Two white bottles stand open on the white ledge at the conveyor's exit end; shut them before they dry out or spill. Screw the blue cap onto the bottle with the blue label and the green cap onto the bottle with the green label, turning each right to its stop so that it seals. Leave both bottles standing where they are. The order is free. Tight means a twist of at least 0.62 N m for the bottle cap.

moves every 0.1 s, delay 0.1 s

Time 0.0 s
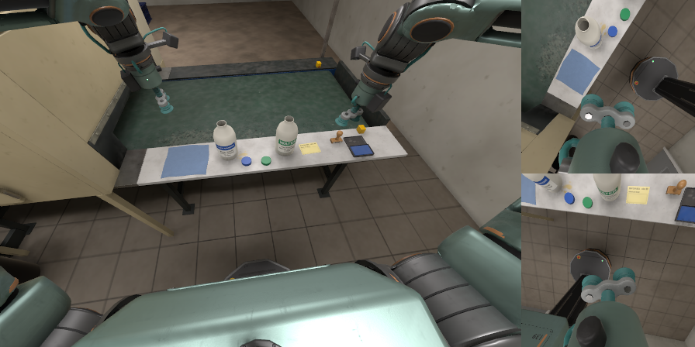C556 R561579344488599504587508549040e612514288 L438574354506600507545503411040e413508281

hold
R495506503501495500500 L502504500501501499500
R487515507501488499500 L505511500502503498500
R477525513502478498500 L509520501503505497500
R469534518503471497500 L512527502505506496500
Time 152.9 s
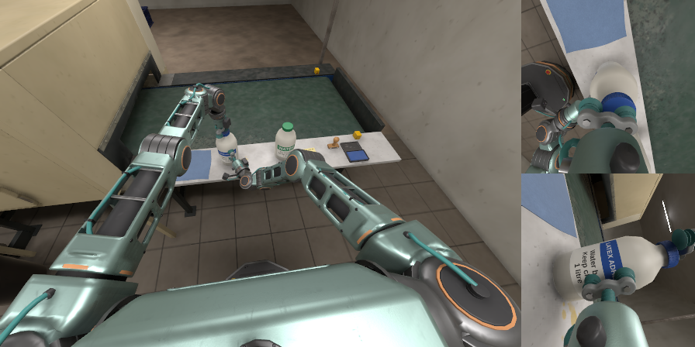C556 R466670392449503586499400502000e535607327 L458643400500600502543498590000e446586320

L497519499496521501500
L497519499496522501500
L497519498496522502500
L497519498497522502500
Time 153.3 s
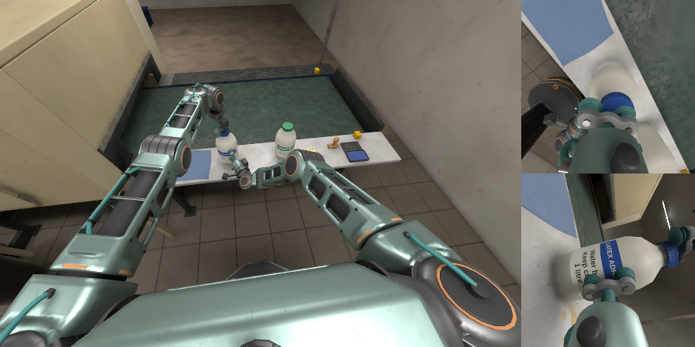C556 R466671392450502586498400502000e535607327 L457643401501600502565498576000e445587320

L497519498497521502500
L497519499497522502500
L498519499497522502500
L499519500498521501500
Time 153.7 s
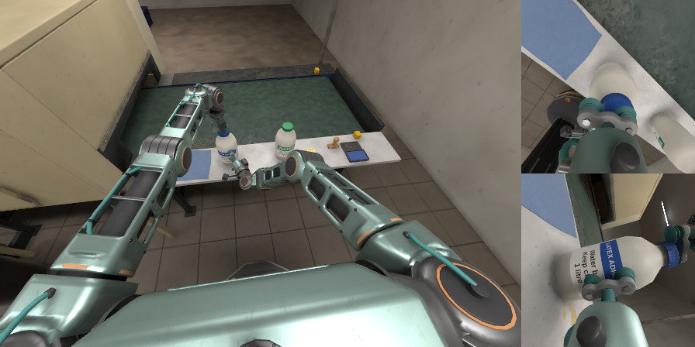C556 R466671391449502586498400501000e534607326 L456643401500600502584499554000e446587320

R500503503500500500500 L500503503500496500500
hold
L500503502499494500500
hold
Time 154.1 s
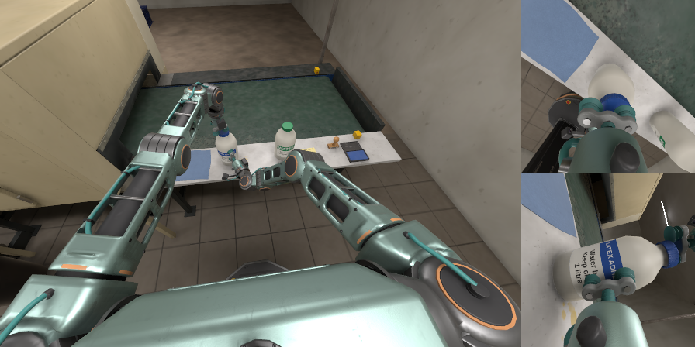C556 R466671391450502586498400501000e534607325 L456643401500600503584499554000e445585319

hold
L500502500499500500540
L500498500
L499494501
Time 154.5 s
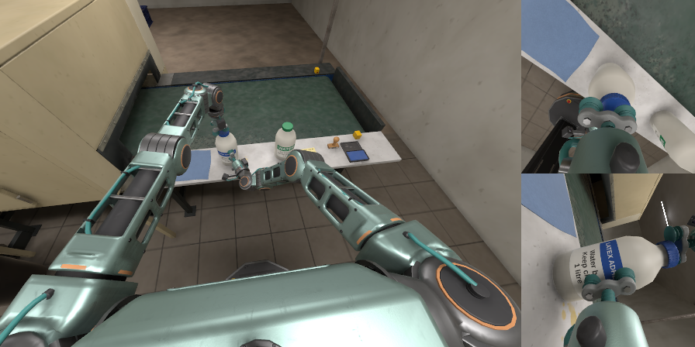C556 R466671391450502586498400501000e534607325 L456642401500600502584499554000e446585319

L499491501
L499489501
L500490501500499500500e503478501
L500495499499492500500
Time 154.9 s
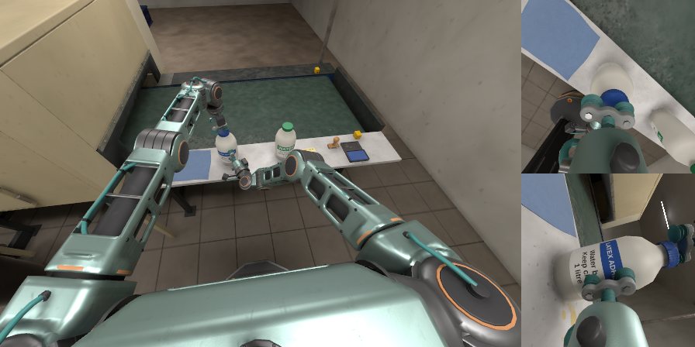C556 R466671391450502586498400501000e534607325 L456638401500600502584499554040e445582319

L501498497499483500500
L501501496498472500500
L502500496498465500500
L503501496498462500500
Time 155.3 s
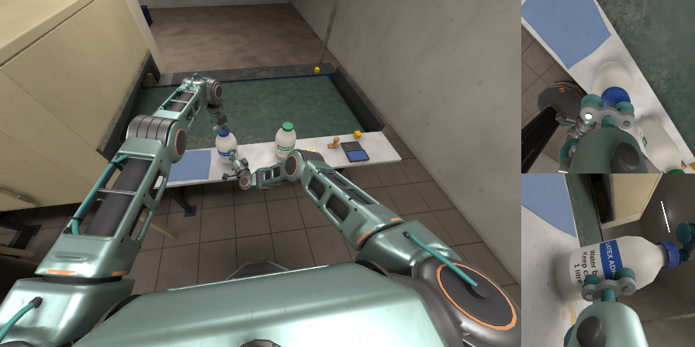C556 R466670391450502586498400501000e534607325 L457637399500600500564500577040e447573319

L504501497499462500500
L504501499500462500500
L504501500500463500500
L504501500499468500500
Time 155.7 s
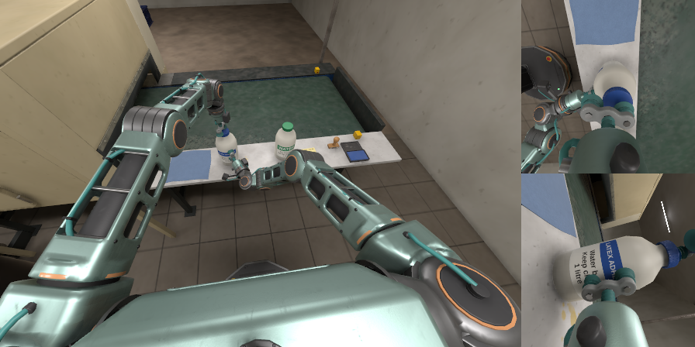C556 R466670391450502586498400501000e534607325 L458637398501600500513500599040e449567319

L503501500499475500500
L501501501500484500500
L501501501500491500500
hold
